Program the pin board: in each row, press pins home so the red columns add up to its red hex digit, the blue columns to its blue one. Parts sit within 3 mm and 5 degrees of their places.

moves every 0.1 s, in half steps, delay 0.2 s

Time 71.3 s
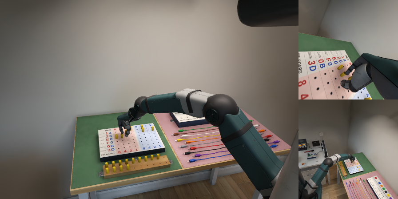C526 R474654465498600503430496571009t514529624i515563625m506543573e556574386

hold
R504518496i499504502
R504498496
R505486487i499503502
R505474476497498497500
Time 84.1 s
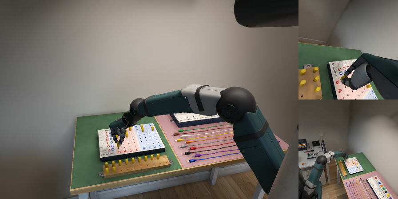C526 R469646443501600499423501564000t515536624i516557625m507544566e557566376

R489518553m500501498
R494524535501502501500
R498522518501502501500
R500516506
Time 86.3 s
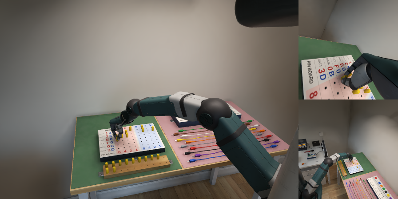C526 R466656459500600500426499568001t515535624i516557625m507545562e552577385

R503492497t500496500i500504500
R503486497
R506478495
R513480491
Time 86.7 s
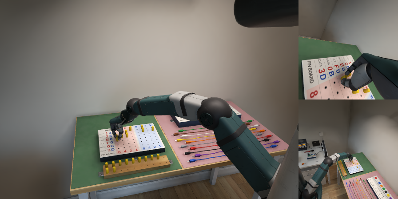C526 R466655458500600500426500568006t515532624i516561625m507545562e552576384

R519486488t500499500i499502500m500500502
R515496492m500499507
R507508496t500498500i499502500m500499505
R504520499m500497505
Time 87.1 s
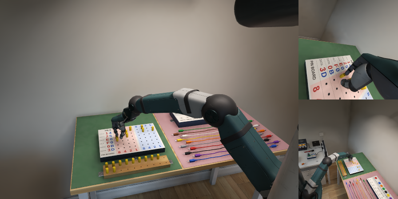C526 R469651457500600500427500568008t515531624i515562625m507545563e554572383

R504528499i500501500m499500505
R504538499t500499501m499500505
R504546499i500503501
R504546499
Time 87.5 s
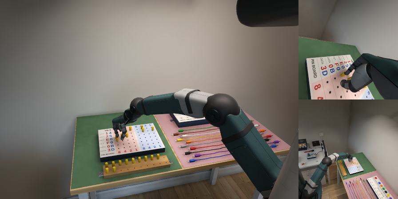C526 R469653456498600502427498568008t515529624i515562624m506543571e555572382

R506546497495500494500i499505503
Ri499506503
Ri499507504
Ri499508503
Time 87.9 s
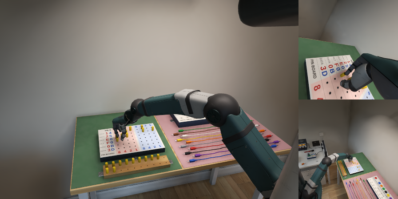C526 R469653456497600503427496568008t515529625i516561624m506543573e555572382

R504550499i498509503
R504546499
R504550499i499508502
R506552497
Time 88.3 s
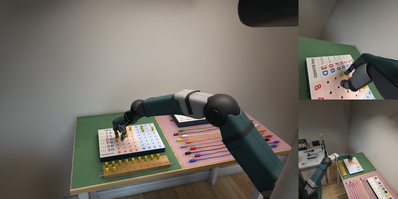C526 R469654456497600503427496568009t515529625i515562625m506543573e555572382

R506554497i499509502
Ri499509502
Ri499510502
hold
R504548499
R504526499i499511502
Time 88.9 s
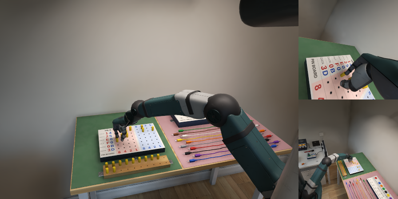C526 R469654456496600503427495568009t515528625i515563625m506543573e555572382

R504502499
R503486489495498494500
R501476475497496497500
R501476453499494499500i500495499m500500501
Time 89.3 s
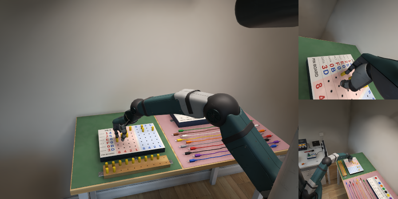C526 R470654456499600501427499568013t515528625i515570627m506543573e555571382

R500484435499492499500i500492498
R498494418499490499500
R498498405500486500500i500496499
R498500399500486500500
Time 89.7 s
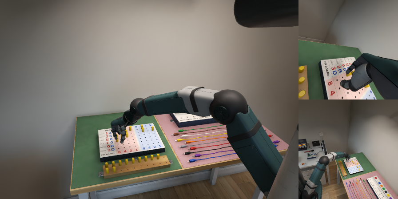C526 R470649441500600500422500563011t515528625i515566626m506543574e558564374

R498502402499486499500i500499500
R497508413499486499500
R497516425499488499500
R497530443500492500500
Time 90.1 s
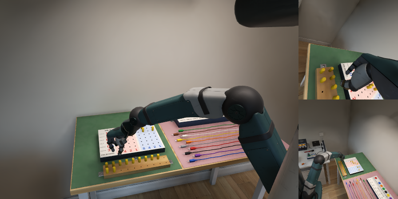C526 R470650421500600501416500554011t515528625i515565625m506543574e562558365

R497540464499496501500
R498538483
R499528493
R500516497
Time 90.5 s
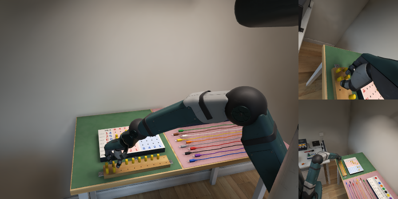C526 R469657413500600500414500551011t515529625i515565625m506543574e561558363

hold
R500502500
R500502500
hold
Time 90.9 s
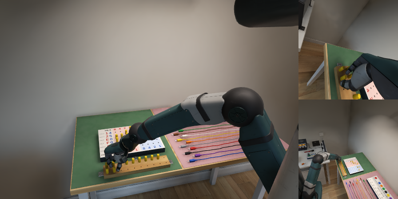C526 R469659412500600500414500551011t515529625i515565625m506543574e560559364

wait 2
R500502500t500506500i500495500
R500504500
Rt500506500i501494500
Rt500506500i501494500
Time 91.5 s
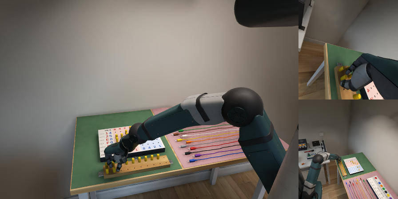C526 R469660412500600500414500551007t515531625i515563626m506543574e559559364

Rt500506500i501494500
R500496500t500503499i500497499
R500490500t501508497i501492497m500500498
R500484500t501513494i502487494m500500497
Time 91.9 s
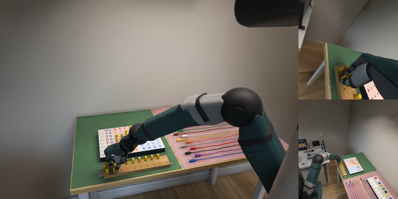C526 R469660412500600500414500551001t515535625i516559626m506543574e560559364

R500472500t502515494i503486494
R501460501t502515495i503486495m500500497
R502456511i502486495m500500497
R503460524500502500500m500500497
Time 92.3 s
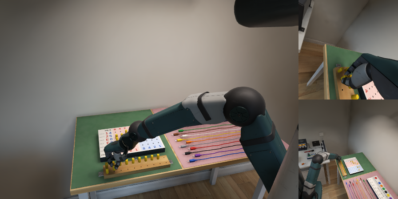C526 R469656412500600500414500551000t515536624i516558625m506544572e561558363

R501468543500506500500m500500497
R504478558500510500500
R505490574500512500500m500500497
R506498584500514500500
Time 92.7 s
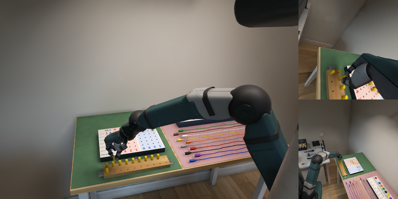C526 R469648418500600500415500553000t515536624i516558625m506544568e563557363

R507500588500514500500m500500497
R507500588500512500500
R507500588500512500500
R507502588501512501500m500501498
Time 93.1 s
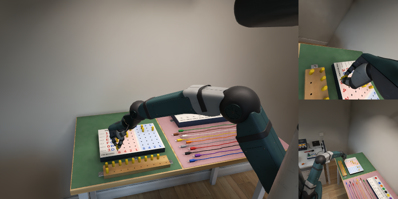C526 R470646437500600500422500562000t515536624i516558625m506544565e560562373

R507506580501510501500
R507510564500508500500
R505520547
R504526531501502501500
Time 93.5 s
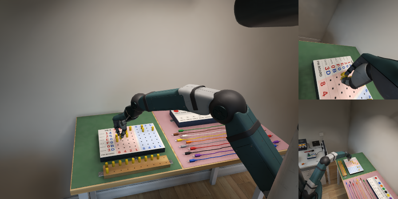C526 R472647455500600499427500569000t515537624i516558625m506545563e557569381

R503522516501502501500
R501514504
hold
hold
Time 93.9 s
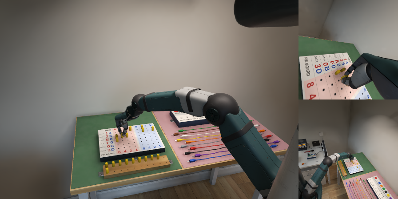C526 R472652461500600500429500570000t515537624i516558625m506545563e555573384

R503500500
hold
R500502500
R500506500
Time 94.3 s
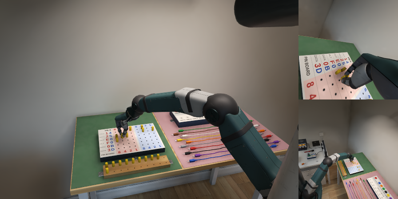C526 R472652461500600500429500570000t515537624i516558625m506545563e556572384

R500510500
R500514500
R501516499
R501518499
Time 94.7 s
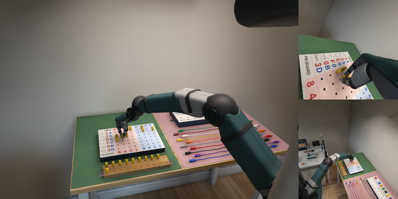C526 R472654461500600500429500570000t515537624i516558625m506545563e555573384

R503518497
hold
hold
hold
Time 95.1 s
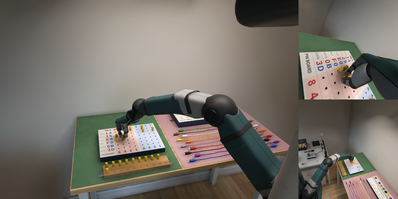C526 R472656460499600500429499570000t515537624i516558625m506545563e555573385

R501504499t501507498i501493498
R501498499t500501500i500499500
R501496499t500498500i500502500
R503494497t500496500i500504500
R504484496t500493499i499505499m500500502
